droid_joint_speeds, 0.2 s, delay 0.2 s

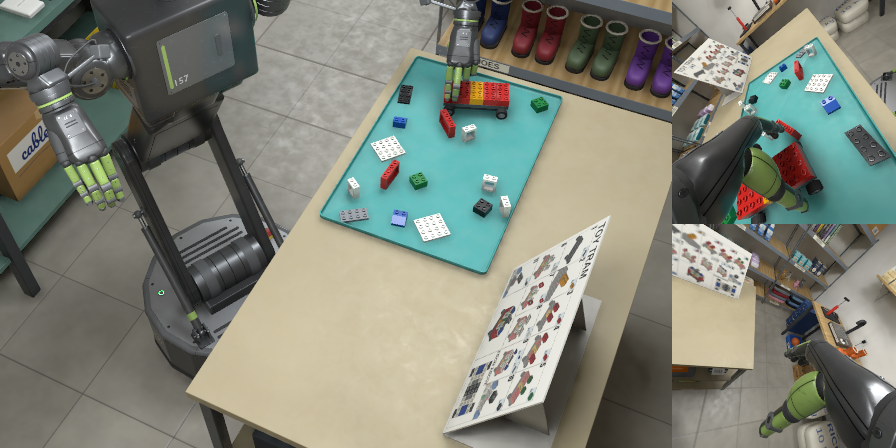R joints 6 114 31 117 -72 79 -142, 367 -325 1263, 0 0 -100, 100 0 0, 96, tips 15 -12 123, 21 106 124, 4 106 125, -13 107 122, -28 104 102. L joints 67 106 -100 80 147 -58 -97, 254 587 901, 0 -2 -100, -72 69 -1, 96, tips 16 11 123, 24 -106 124, 6 -103 125, -10 -40 66, -21 -40 59. Torso joints 456. Base. Camera 1391 -532 2323, -52 34 -78, 58 81 -3

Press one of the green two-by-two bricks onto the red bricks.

[0.00, 0.00, 0.00, 0.00, 0.00, 0.00, 0.00, 0.00, 0.000, 0.000, 0.000, 0.000, 0.000, 0.000, 0.000, 0.000, 0.000, 0.000, 0.000, 0.000, 0.000, 0.000, 0.000, -0.09, 0.07, 0.19, 0.45, -0.19, 0.39, 0.53, 0.25, 0.000, -0.053, 0.006, -0.001, 0.033, 0.002, 0.000, 0.032, 0.000, 0.000, 0.000, 0.000, 0.000, 0.000, 0.000, 0.000, 0.000, 0.000, 0.00]
